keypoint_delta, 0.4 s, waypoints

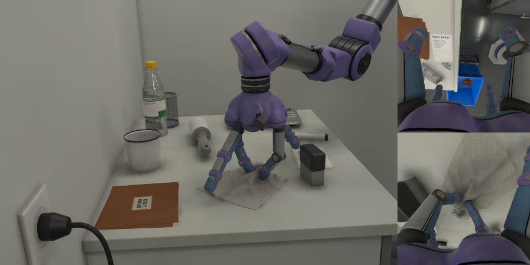R 106 390 880, 0 100 0, -69 0 72, 12, tips 0 -16 178, 145 0 158, 0 16 178, -146 0 157. L 543 221 404, 0 100 0, -77 0 64, 195, tips 0 110 179, 110 0 179, 0 -110 179, -110 0 179. Camera 408, -2 32 95, 100 6 0

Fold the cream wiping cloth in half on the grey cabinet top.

R501502500492500509508500493t500508501i501500499m500492501r500500500 L500500500
